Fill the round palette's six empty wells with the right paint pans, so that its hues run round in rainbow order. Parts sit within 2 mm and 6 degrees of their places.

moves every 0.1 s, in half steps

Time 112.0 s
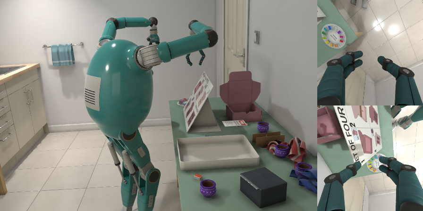C518 R560586718500600500402500520041t500470645i512528646m488529647e569542645 L492579811500600499421500561034t500526645i512475647m488475647e420520793

R556492388499516502500
R557500387499516502500
R559506388499514502500
R562508390500514500500e484492394
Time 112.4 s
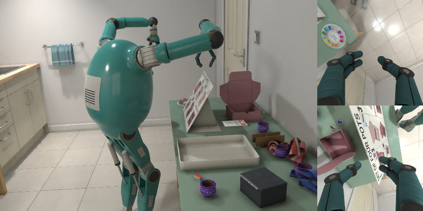C518 R572586693499600501405499531041t500470645i512528646m488529647e570542619 L492579811500600499421500561034t500526645i512475647m488475647e420520793

R564510392498514499500
R566514391497512500500
R568524395499512502500
R570536400500512500500
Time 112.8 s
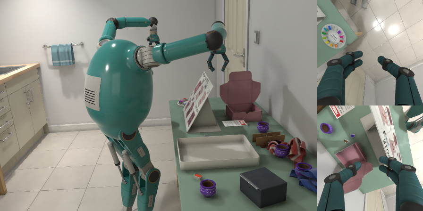C518 R586589669499600500409499541041t500470645i512528646m488529647e564541598 L492579811500600499421500561034t500526645i512475647m488475647e420520793

R565556409498510499500
R558576418498508499500
R548594433500506500500
R538608448500506500500
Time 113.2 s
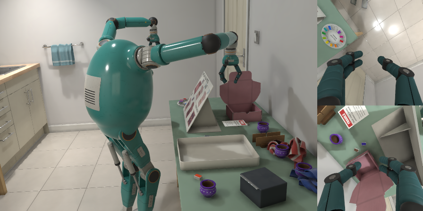C518 R599605650499600500411499546041t500470645i512528646m488529647e560543588 L492579811500600499421500561034t500526645i512475647m488475647e420520793

R528618463e501524493
R519622474500504497500e507528504
R512624482e511536509
R507622488500502500500
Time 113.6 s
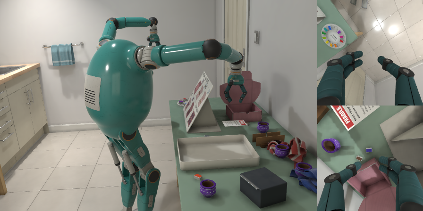C518 R604629644499600500413500549041t500470645i512528646m488529647e561550588 L492579811500600499421500561034t500526645i512475647m488475647e420520793

R505610494
R501592498
R500562500
R498538499
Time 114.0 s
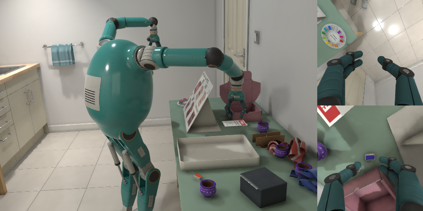C518 R605652643499600500413499549041t500470645i512528646m488529647e564560592 L492579811500600499421500561034t500526645i512475647m488475647e420520793

R498518499501502498500
hold
R500500500
hold
R500502500
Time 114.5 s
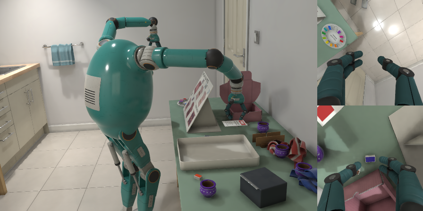C518 R605655643499600500413499550041t500470645i512528646m488529647e564561592 L492579811500600499421500561034t500526645i512475647m488475647e420520793

R500510503
R500520503498498499500
R500526503
R502528504i500501500
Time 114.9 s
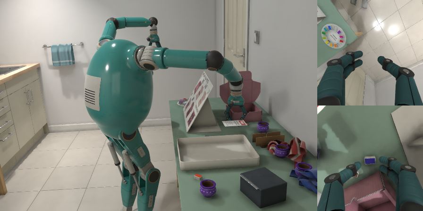C518 R605659643500600499413500549041t500470645i512528646m488529647e564563593 L492579811500600499421500561034t500526645i512475647m488475647e420520793

R502526501t500504499i500498500m500497499
R500522500t500503500m500497500
R500516500t500504500i500496500m500495500
R500510500t500504501i500496501
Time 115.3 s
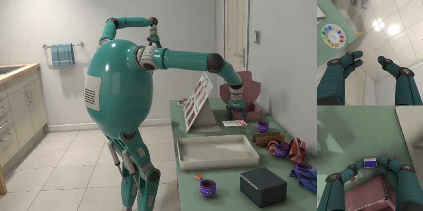C518 R605664644500600499413500549035t500474645i512526646m488525646e565566595 L492579811500600499421500561034t500526645i512475647m488475647e420520793

Rt500504500i500496500m500496500
Rt500505500i500496500m500496500
Rt500505500i500495500m500496500
R500496500t500505500m500496500
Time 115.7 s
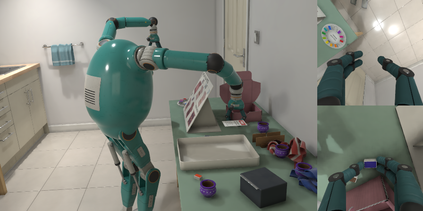C518 R605664643500600499413500549027t500478646i512522647m488522647e565566595 L492579811500600499421500561034t500526645i512475647m488475647e420520793

R500490500t500501500i500500501m500499500
R502486501t500505498i500497499m500497499
R500480500t500509497i500494498m500493498
R500476500t500511496i500491497m500491497
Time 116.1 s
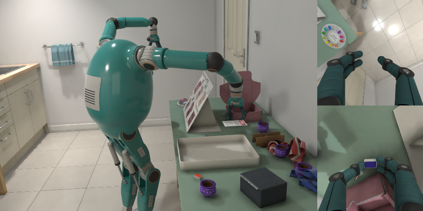C518 R605660644500600500413500549026t500479646i512522647m488522647e565565594 L492579811500600499421500561034t500526645i512475647m488475647e420520793

R500484500i500492497
Rt500511496i500491497m500490497
hold
hold
hold
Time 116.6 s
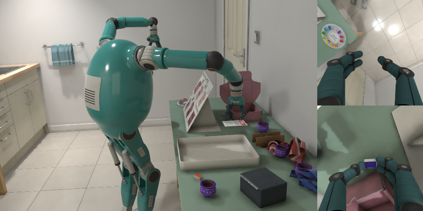C518 R605659644500600500413500549025t500479645i512521646m488521646e564564593 L492579811500600499421500561034t500526645i512475647m488475647e420520793

R500476500
R500450500e498466493
R502430501500498500500
R499416504500496500500
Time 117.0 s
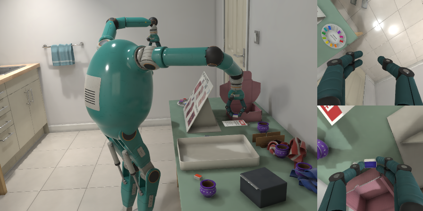C518 R605647644500600500413500548025t500479645i512521646m488521646e564558592 L492579811500600499421500561034t500526645i512475647m488475647e420520793

R498396506500496500500
R495384509499496502500
R493378515499494502500
R491376521500492500500
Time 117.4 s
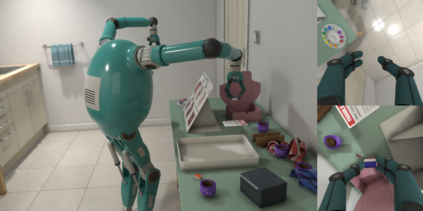C518 R603621646500600499411501545025t500479645i512521646m488521646e561548588 L492579811500600499421500561034t500526645i512475647m488475647e420520793

R486378527500490500500
R479382537499486502500
R469392553499482502500
R458406569499478502500e517480540
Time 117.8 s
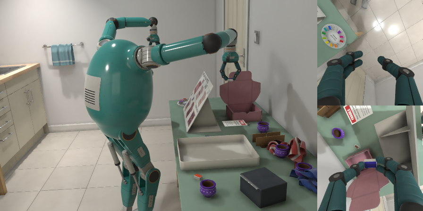C518 R598596656500600499406501534025t500479645i512521646m488521646e561543591 L492579811500600499421500561034t500526645i512475647m488475647e420520793

R450428586499472502500
R441446597499470502500
R436462603499468502500
R432474605500468500500
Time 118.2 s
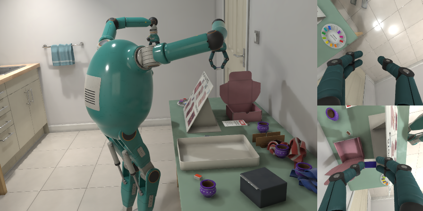C518 R585585678500600498401500511025t500479645i512521646m488521646e567541605 L492579811500600499421500561034t500526645i512475647m488475647e420520793

R431486606500470500500e520496592
R432492607500470500500
R432500607500470500500
R432508607499472502500
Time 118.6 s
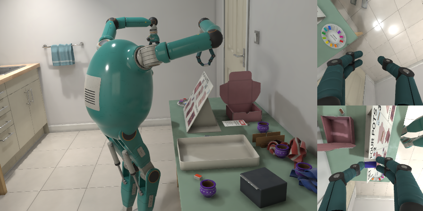C518 R570584701501600498401500488025t500479645i512521646m488521646e571541627 L492579811500600499421500561034t500526645i512475647m488475647e420520793

R435510607500476503500
R435512607502476501500e485502607
R436520606500478500500e477502606
R437526604500480500500e470508605
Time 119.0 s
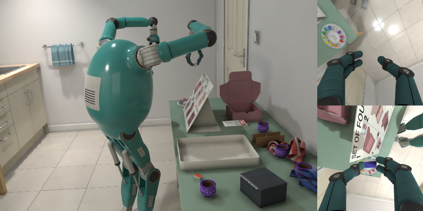C518 R556588725500600497404499471025t500479645i512521646m488521646e568542652 L492579811500600499421500561034t500526645i512475647m488475647e420520793

R442540602502480501500
R445550598503482500500
R450572586501484498500
R458590576501486498500 L500500500
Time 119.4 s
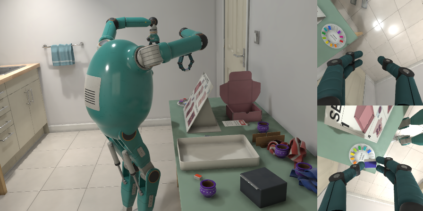C518 R544601746500600497409499458025t500479645i512521646m488521646e559548673 L492579811500600499421500561034t500526645i512475647m488475647e420520793

R467606561502488501500
R473616548502490501500e468558541
R480622533501492498500e472558531
R488624524501494498500e475564521
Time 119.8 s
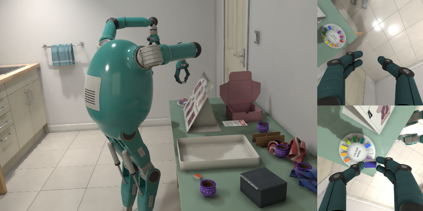C518 R538626756501600496412499452025t500479645i512521646m488521646e551561684 L492579811500600499421500561034t500526645i512475647m488475647e420520793

R491630514502496501500e477572515
R495624509502496501500e477568509
R497600503
R499574502501498498500
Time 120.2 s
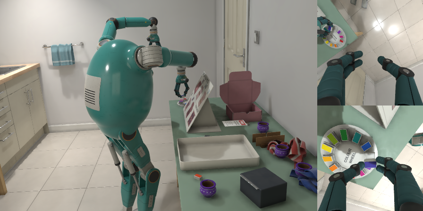C518 R537651758500600497414498450025t500479645i512521646m488521646e546575687 L492579811500600499421500561034t500526645i512475647m488475647e420520793

R500552500
R500536500
R501518498
hold
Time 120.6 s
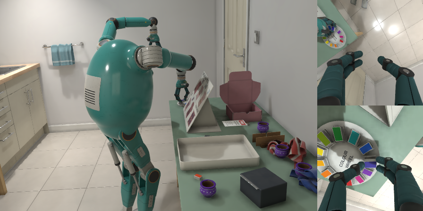C518 R537657757500600497414499449025t500479645i512521646m488521646e543580688 L492579811500600499421500561034t500526645i512475647m488475647e420520793

hold
R500504500503500500500
R500510500
R500514500502498501500
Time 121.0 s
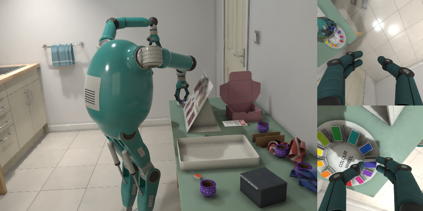C518 R537659758500600498414499449025t500479645i512521646m488521646e544581687 L492579811500600499421500561034t500526645i512475647m488475647e420520793

R500514500
R500514500
R499514502
R500510500
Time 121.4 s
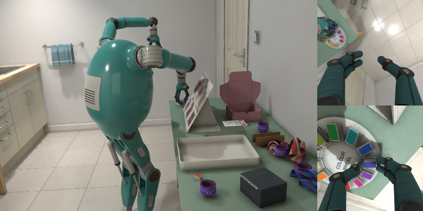C518 R537662758500600498414499448025t500479645i512521646m488521646e543583687 L492579811500600499421500561034t500526645i512475647m488475647e420520793

R500508500
hold
Rt500508497i500494498m500493498
Rt500503499i500498499m500498499
Rt500499500i500501500m500501500
Rt500498500i500502500m500502500
Rt500497500i500503500m500503500
Rt500497500i500503500m500503500
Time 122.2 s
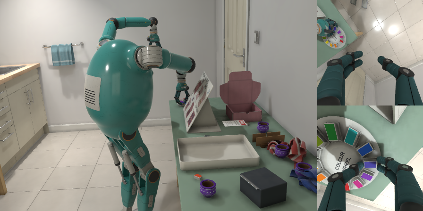C518 R537663758500600498414499449031t500476645i512524646m488524646e542583687 L492579811500600499421500561034t500526645i512475647m488475647e420520793

hold
Rt500498500i500501500
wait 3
Re495522493
Re492540488
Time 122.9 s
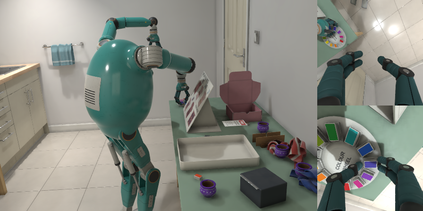C518 R537662758500600499414499448034t500474646i512525646m488525646e542585687 L492579811500600499421500561034t500526645i512475647m488475647e420520793

Re488544490
Re485540493
Re482538493
R499500502e478538495
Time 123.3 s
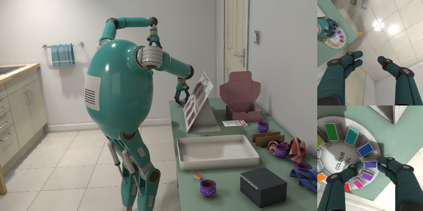C518 R537662758500600498414499449034t500474646i512525646m488525646e539594685 L492579811500600499421500561034t500526645i512475647m488475647e420520793

Re475536495
Re474532497
Re473530498
R500500500e470530499
